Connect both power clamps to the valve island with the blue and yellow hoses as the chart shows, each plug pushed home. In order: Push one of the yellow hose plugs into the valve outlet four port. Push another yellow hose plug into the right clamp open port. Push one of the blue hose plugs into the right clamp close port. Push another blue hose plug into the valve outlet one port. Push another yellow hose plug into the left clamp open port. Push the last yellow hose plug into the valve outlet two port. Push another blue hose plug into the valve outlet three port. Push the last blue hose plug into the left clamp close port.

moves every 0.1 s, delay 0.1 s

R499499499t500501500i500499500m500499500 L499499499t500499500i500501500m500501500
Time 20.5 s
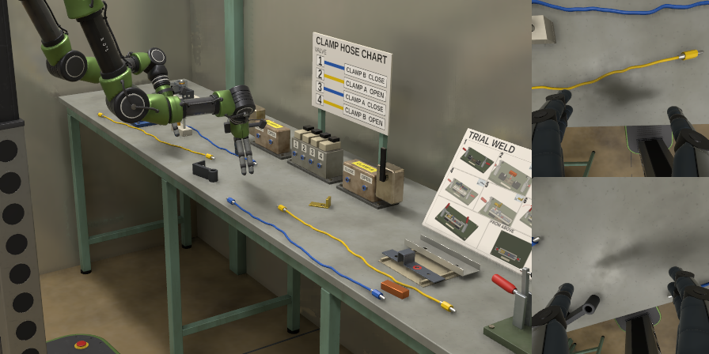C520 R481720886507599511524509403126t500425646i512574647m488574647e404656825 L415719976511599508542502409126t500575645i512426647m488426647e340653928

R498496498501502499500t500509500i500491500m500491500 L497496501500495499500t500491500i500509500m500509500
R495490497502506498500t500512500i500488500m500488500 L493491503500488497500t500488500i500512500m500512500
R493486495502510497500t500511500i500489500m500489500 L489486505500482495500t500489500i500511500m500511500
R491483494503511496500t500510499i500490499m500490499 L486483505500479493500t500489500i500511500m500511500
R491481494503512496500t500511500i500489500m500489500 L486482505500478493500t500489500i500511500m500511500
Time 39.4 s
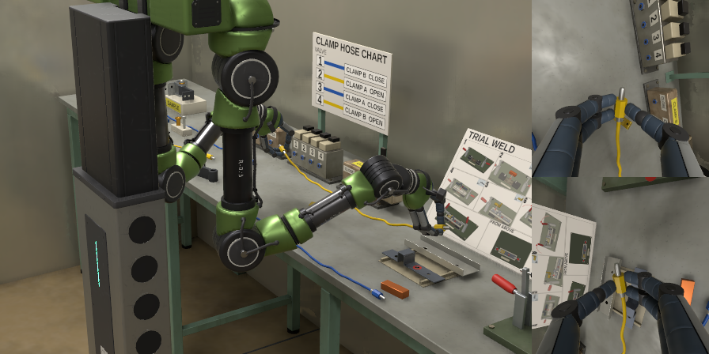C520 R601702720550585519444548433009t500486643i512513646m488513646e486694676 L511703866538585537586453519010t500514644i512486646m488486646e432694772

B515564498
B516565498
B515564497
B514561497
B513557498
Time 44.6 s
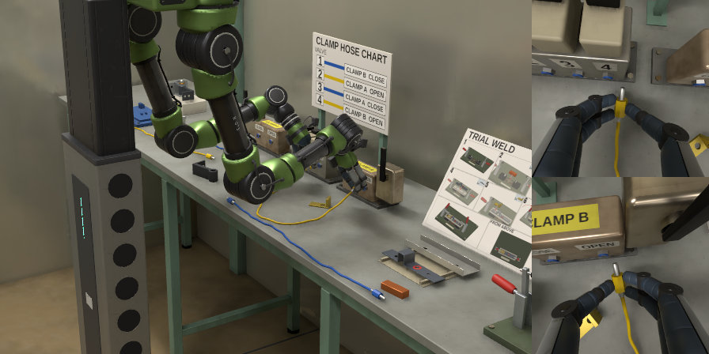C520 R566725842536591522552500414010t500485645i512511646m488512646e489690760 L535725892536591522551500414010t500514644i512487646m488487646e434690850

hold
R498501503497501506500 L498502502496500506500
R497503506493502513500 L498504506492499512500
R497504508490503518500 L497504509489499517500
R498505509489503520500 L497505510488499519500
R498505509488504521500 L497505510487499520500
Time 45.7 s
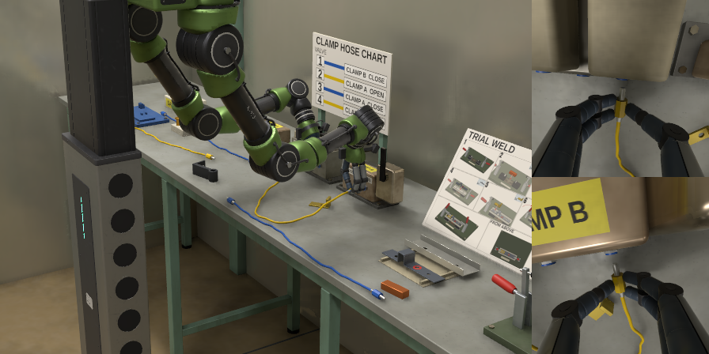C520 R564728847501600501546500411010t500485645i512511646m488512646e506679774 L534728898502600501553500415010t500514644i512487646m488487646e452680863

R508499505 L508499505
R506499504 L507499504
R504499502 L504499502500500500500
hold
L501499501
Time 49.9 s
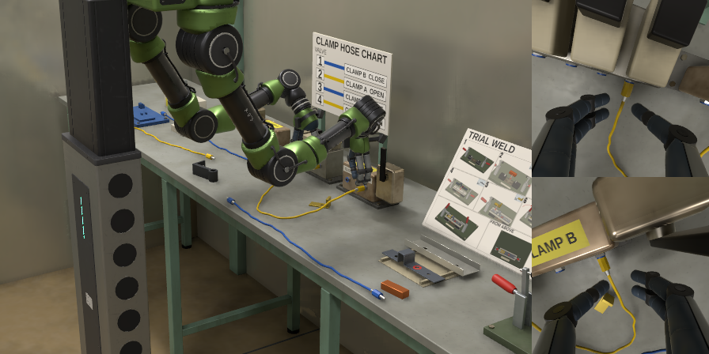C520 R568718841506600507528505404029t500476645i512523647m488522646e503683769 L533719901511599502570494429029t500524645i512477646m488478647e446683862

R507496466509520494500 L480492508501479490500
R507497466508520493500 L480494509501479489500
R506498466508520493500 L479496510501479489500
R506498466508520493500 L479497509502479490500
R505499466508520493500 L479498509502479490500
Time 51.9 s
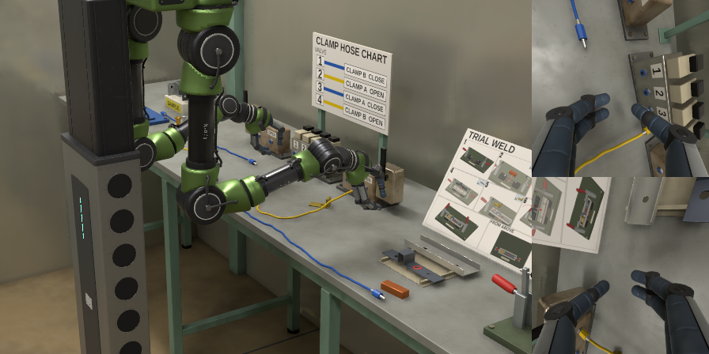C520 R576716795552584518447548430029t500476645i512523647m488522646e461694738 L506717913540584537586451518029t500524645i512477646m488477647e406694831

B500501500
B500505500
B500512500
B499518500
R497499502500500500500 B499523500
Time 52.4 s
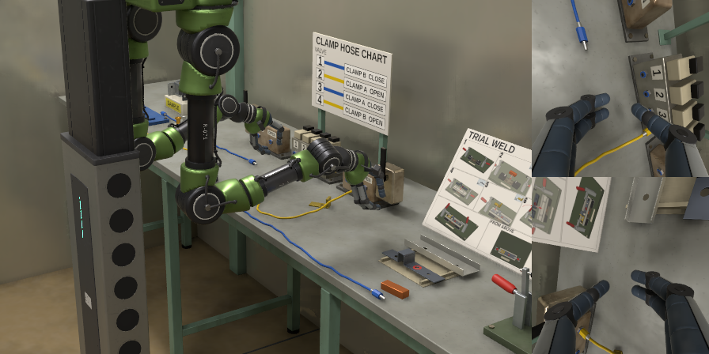C520 R576717796552584518447548430029t500476645i512523647m488522646e459694740 L505716914540584538586451517029t500524645i512477646m488477647e404694833

B499529500
R498499500 B499535499
B499540499
B499544500
B498549500
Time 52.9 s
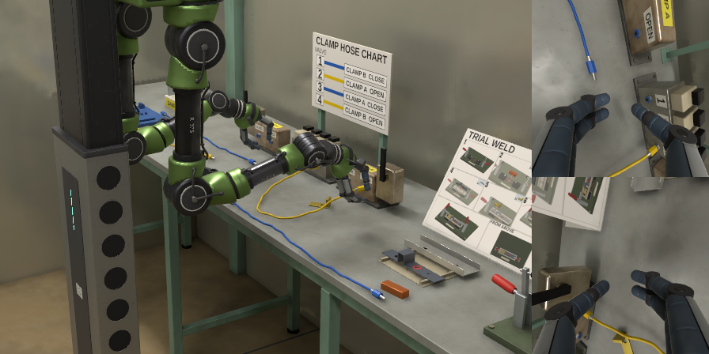C520 R566717810552584518447548430029t500476645i512523647m488522646e450694754 L495717929540584537586451517029t500524645i512477646m488477647e395694848

B498553500
B498557499
B499561499
B498564500
B498566500
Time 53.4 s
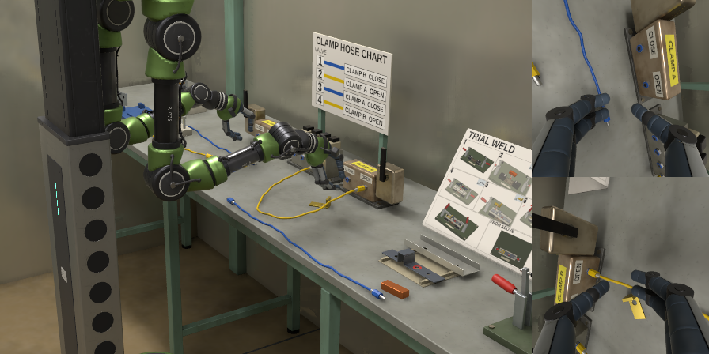C520 R550717835552584518446548430029t500476645i512523647m488522646e433694780 L479717954540584537586451517029t500524645i512477646m488477647e379694873

B498568499
B498570499
R499499500 B498571500
B498572500
B497572499
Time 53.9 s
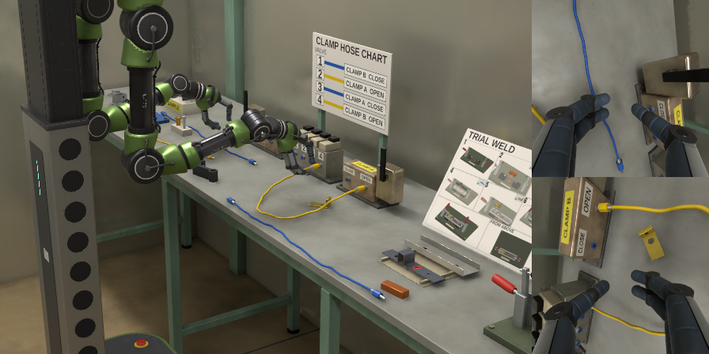C520 R529717867552584518446548430029t500476645i512523647m488522646e413694811 L459717986540584537586451517029t500524645i512477646m488477647e359694905

B497571499
B498570499
B498569499
B498567500
B498565500
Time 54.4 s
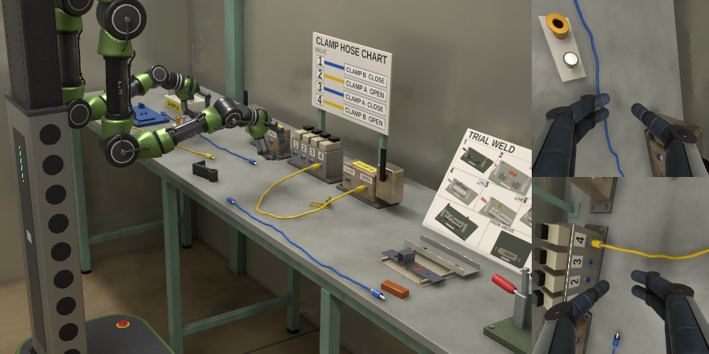C520 R508716900552584517446548431029t500476645i512523647m488522646e392694844 L438717999540584537586451517029t500524645i512477646m488477647e338694938

B498562499
B498559499
B499555500
B499550500
B499546500
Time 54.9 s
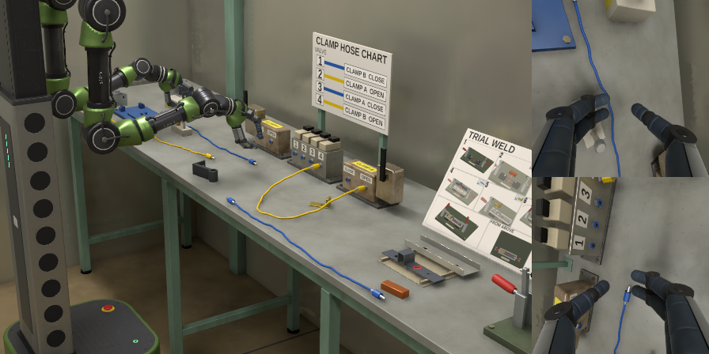C520 R490716929552584517446548431029t500476645i512523647m488522646e374694873 L420717999540584537586451517029t500524645i512477646m488477647e320694967

B499541500
B499536499
B498531499
B499526500
B499520500
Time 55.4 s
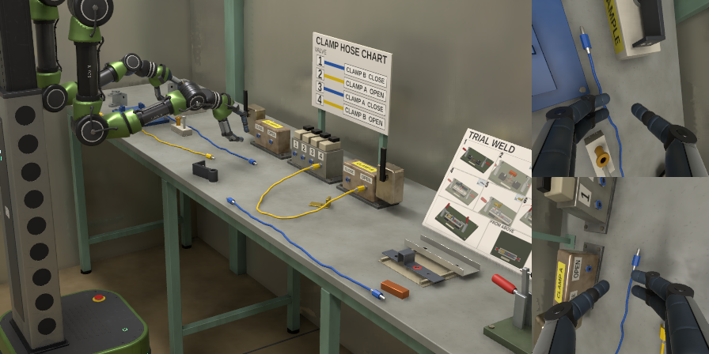C520 R478716947552584517446548431029t500476645i512523647m488522646e362694891 L409717999540584537586451517029t500524645i512477646m488477647e308694985

B500514500
B500507500
hold
hold
hold
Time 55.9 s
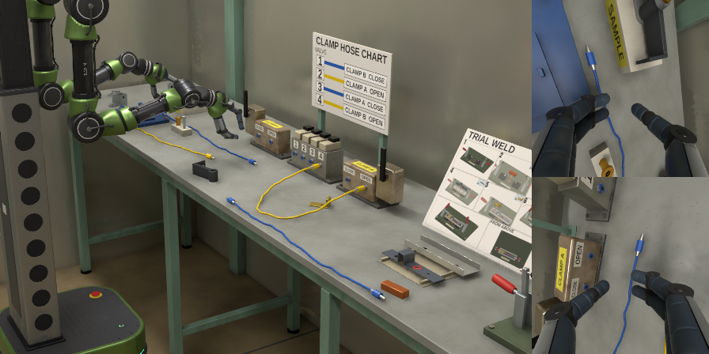C520 R475716953552584517446548431029t500476645i512523647m488522646e359694897 L405717999540584537586451517029t500524645i512477646m488477647e305694991

hold
hold
R505504497499503507500
R511509493497506514500
R517513489496509519500
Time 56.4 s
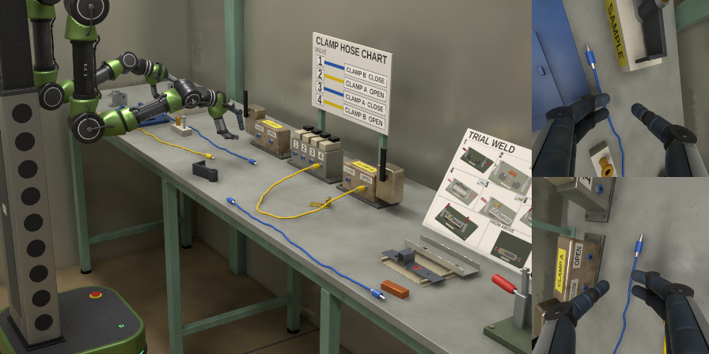C520 R475717952551585517445547431029t500476645i512523647m488522646e359694897 L405717999540584537586451517029t500524645i512477646m488477647e305694990

R518515487496510521500
R518515487496511521500
R518514487496511521500
R517515488495510521500
R516516489495510521500
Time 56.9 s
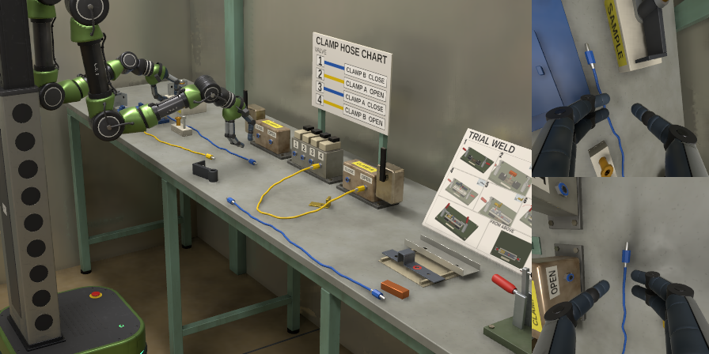C520 R482724947526596507426525438029t500476645i512523647m488522646e375694903 L406717999540584537586451517029t500524645i512477646m488477647e305694990

R514519490496509519500
R512522492497507516500
R508524494498505510500
R504524496
R501520497
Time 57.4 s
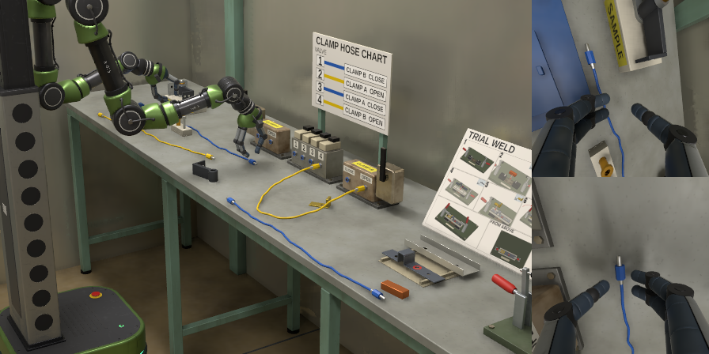C520 R487732943501600500415501447029t500476645i512523647m488522646e390691908 L406717999540584537586451517029t500524645i512477646m488477647e305694990

R499516498
R499510499
hold
hold
hold
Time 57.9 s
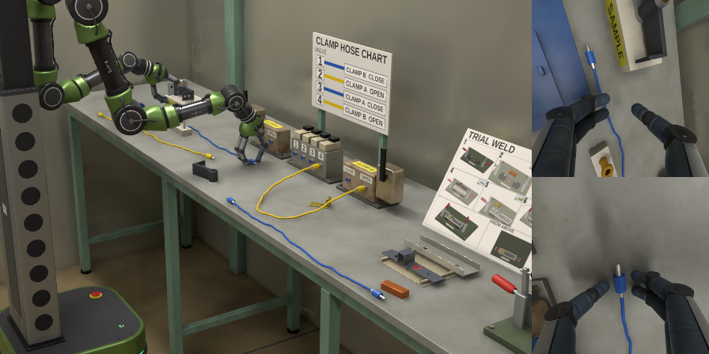C520 R488739942500600500415500448029t500476645i512523647m488522646e391690907 L405717999540584537586451517029t500524645i512477646m488477647e305694990

hold
Rt500504500i500495500m500497500
R500500499t500505500i500494500m500496500
Rt500505500
R499500500t500505500i500494499m500496500
Rt500505500i500494500m500496500
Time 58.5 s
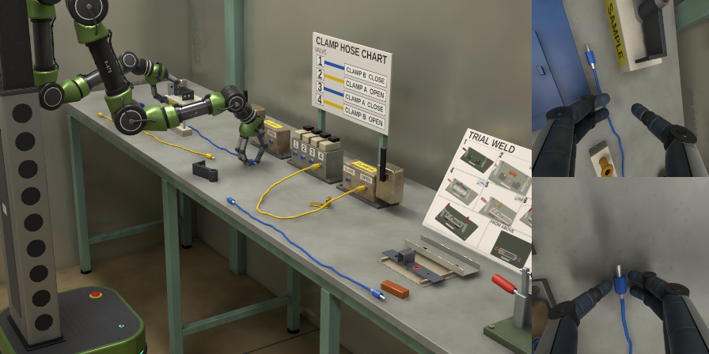C520 R488739942500600500415500447022t500480645i512519647m488520646e391690907 L406717999540584537586451517029t500524645i512477646m488477647e305694990

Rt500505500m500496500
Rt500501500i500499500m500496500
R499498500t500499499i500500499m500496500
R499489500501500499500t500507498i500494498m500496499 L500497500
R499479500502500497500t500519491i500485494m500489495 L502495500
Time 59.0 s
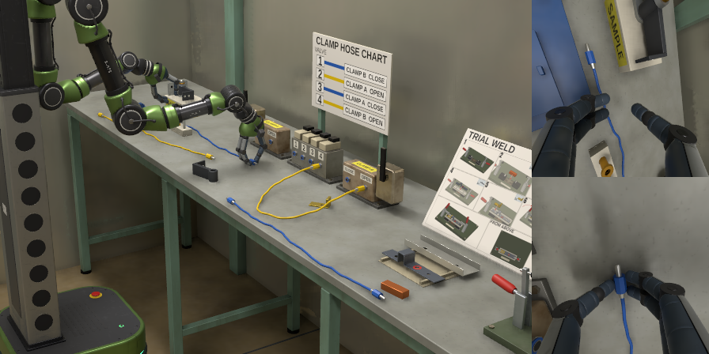C520 R488739943500600500415500448015t500483646i512515647m488515647e391690907 L405717999540584537586451517029t500524645i512477646m488477647e305694990

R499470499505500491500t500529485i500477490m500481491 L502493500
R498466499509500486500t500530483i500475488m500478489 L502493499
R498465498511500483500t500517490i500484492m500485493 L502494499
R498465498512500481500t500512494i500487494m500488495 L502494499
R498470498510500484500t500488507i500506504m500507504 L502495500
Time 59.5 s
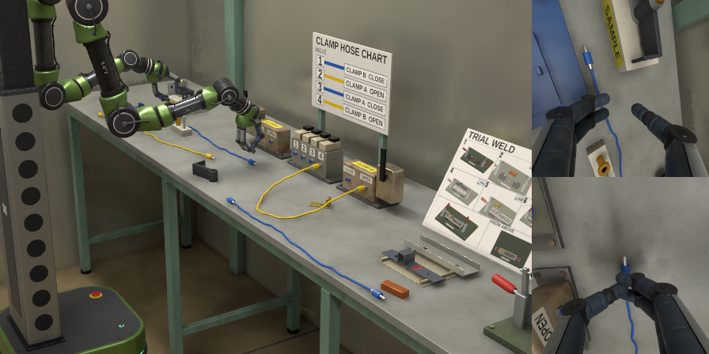C520 R488728943513599508416515448000t500502637i512502642m488504642e384692905 L407715999540584537586451517029t500524645i512477646m488477647e306694991

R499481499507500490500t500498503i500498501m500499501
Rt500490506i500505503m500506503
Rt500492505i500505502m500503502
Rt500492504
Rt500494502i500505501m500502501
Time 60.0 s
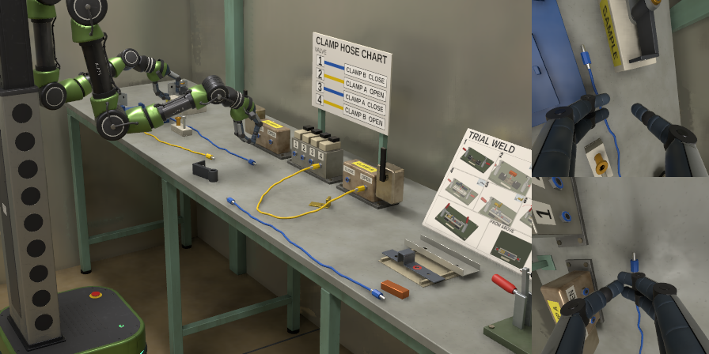C520 R488721943527595517419532450000t500494644i512506646m488509646e378693903 L407714999540584537586451517029t500524645i512477646m488477647e306694992

R499503500499500502500t500488500i500511500m500510500
R499507500497500505500t500486500i500514500m500513500
R499512500495500507500t500489500i500511500
R500514500494500509500
R500514500494500509500
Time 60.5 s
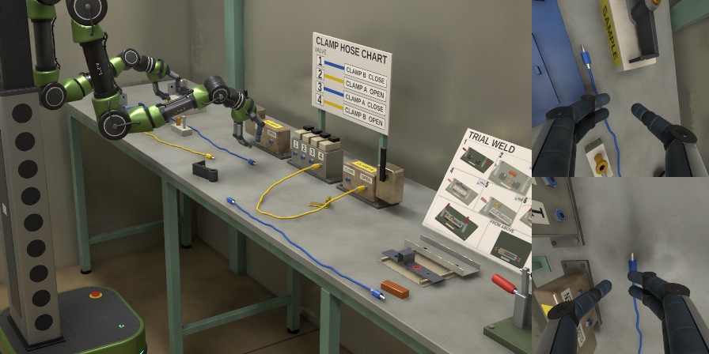C520 R488723943523596515418527450025t500478645i512520646m488520646e380693903 L407714999540584537586451517029t500524645i512477646m488477647e306694992

R499514500494500510500
R499514500494501509500
R499514500494501509500
R500515500494501509500
R500515500494500509500
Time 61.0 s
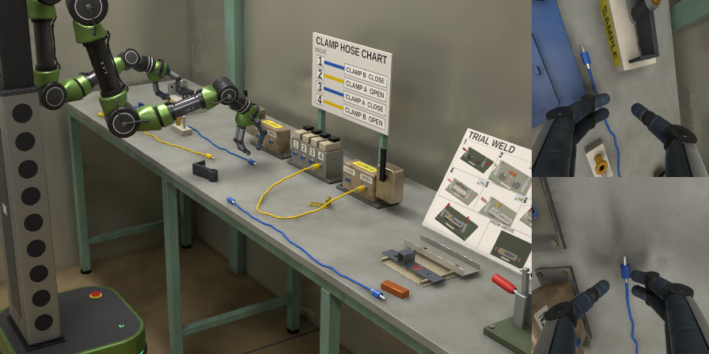C520 R488729943510599506415512448029t500476646i512522647m488522646e386692906 L407714999540584537586451517029t500524645i512477646m488477647e306694992

R500513500495500507500
R499512500497500505500
R499511500
R499511499
R499509499
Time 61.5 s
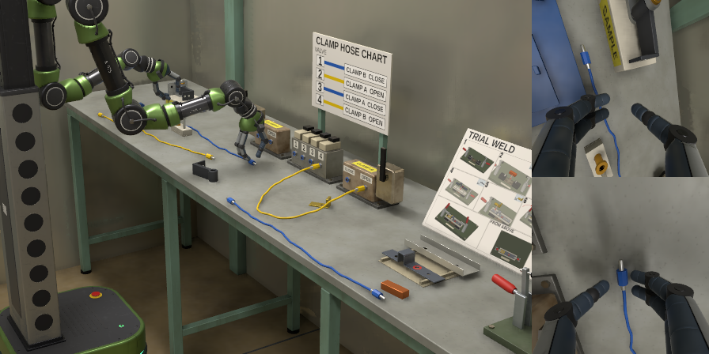C520 R488735943500600500414500448029t500476646i512522647m488522646e391690908 L407714999540584537586451517029t500524645i512477646m488477647e306694992

R499508499
R499507500
R499505500
R499503500
hold
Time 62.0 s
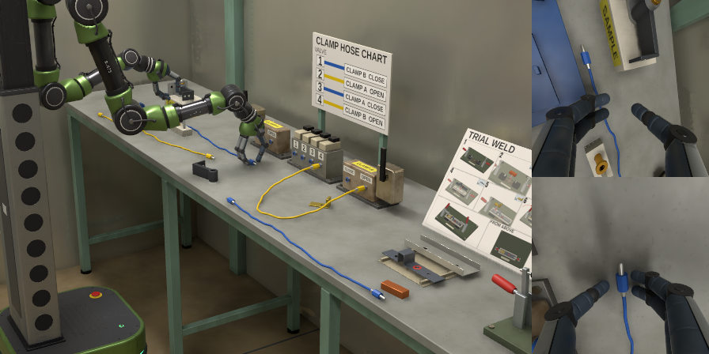C520 R488739942500600500414500448029t500476646i512522647m488522646e391690907 L407714999540584537586451517029t500524645i512477646m488477647e306694992

hold
hold
R498500499t500505500i500495500m500496500
hold
R498500499t500505500i500495500m500496500
Rt500505500i500495500m500496500
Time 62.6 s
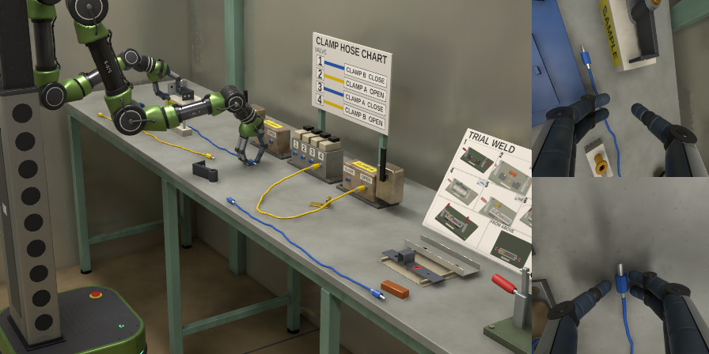C520 R488739942500600500414500448022t500480646i512518647m488519646e390691907 L407714999540584537586451517029t500524645i512477646m488477647e306694992

Rt500505500i500495500m500496500
Rt500505500i500495500m500496500
Rt500505500i500495500m500496500
R499499499t500500499i500500499m500496501
R498491499501500499500t500507497i500494498m500496499
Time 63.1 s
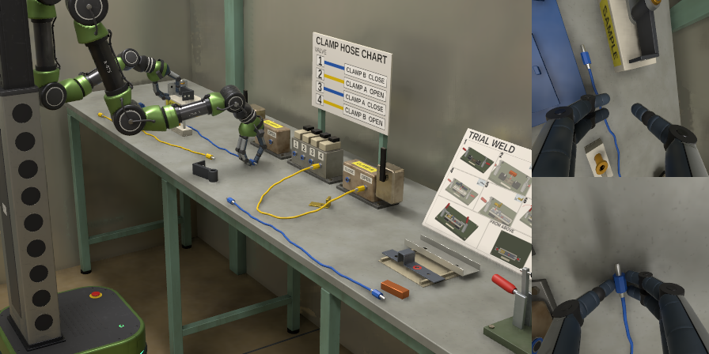C520 R488739942500600500414500448014t500484646i512515647m488515647e390691907 L407714999540584537586451517029t500524645i512477646m488477647e306694992

R499480499502500497500t500518491i500485493m500488494
R499470499505500491500t500528485i500478490m500481490
R498466499508500486500t500521489i500482492m500484492
R497465499511500483500t500520490m500484493
R498464499512500481500t500521490i500481491m500483492
